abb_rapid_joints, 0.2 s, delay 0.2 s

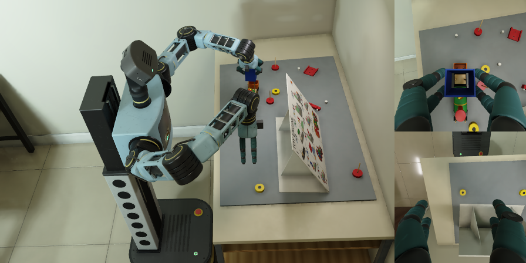R joints 136 35 -114 100 -54 89 147, 433 -130 1075, 0 0 -100, 0 100 0, 112, tips 19 -66 131, 19 66 131, -19 66 131, -19 -66 131. L joints 87 73 -79 111 -116 110 21, 454 434 966, 9 48 -87, 98 -18 0, 44, tips 19 30 130, 19 -31 131, -19 -30 131, -19 30 131. Torso joints 632. Base. Camera 450 -1116 2213, -13 68 -72, 99 6 -13
T_ROB_R: MoveAbsJ [135.9,35.1,-114.2,100.1,-53.5,89.2,146.7], vmax, fine, tool0;
T_ROB_R: g_MoveTo 111.7;
T_ROB_R: Set_thumb [18.6,-65.9,131.2];
T_ROB_R: Set_index [18.6,65.7,131.2];
T_ROB_R: Set_middle [-18.6,65.7,131.2];
T_ROB_R: Set_ring [-18.6,-65.7,131.2];
T_ROB_L: MoveAbsJ [86.9,73.0,-79.5,111.0,-115.9,109.6,20.9], vmax, fine, tool0;
T_ROB_L: g_MoveTo 43.9;
T_ROB_L: Set_thumb [18.6,29.5,130.4];
T_ROB_L: Set_index [18.6,-30.5,130.9];
T_ROB_L: Set_middle [-18.6,-30.2,130.8];
T_ROB_L: Set_ring [-18.6,29.8,130.7];
Set_torso [631.7];
Set_base [0.0,0.0,0.0];

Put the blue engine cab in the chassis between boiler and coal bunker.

T_ROB_L: MoveAbsJ [85.5,73.0,-80.3,110.9,-117.1,108.2,22.0], vmax, fine, tool0;
T_ROB_L: g_MoveTo 28.9;
T_ROB_L: Set_thumb [18.6,20.9,128.8];
T_ROB_L: Set_index [18.6,-15.0,127.5];
T_ROB_L: Set_middle [-18.6,-15.1,127.7];
T_ROB_L: Set_ring [-18.6,14.2,127.2];
